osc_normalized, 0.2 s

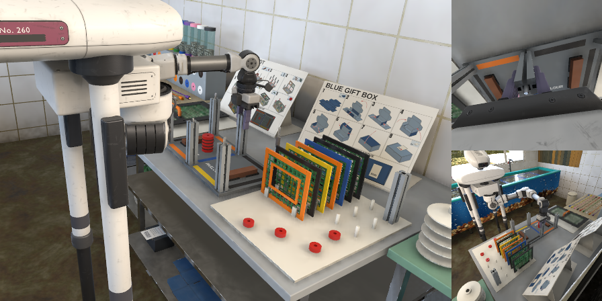R 712 238 929, -1 0 -100, -4 -100 0, 30. Base. Camera -85 -803 1405, 53 75 -41, 83 -55 6

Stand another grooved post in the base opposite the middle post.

[0.000, 0.000, -0.004, 0.000, 0.000, 0.000, 0.20, 0.000, 0.000, 0.000]
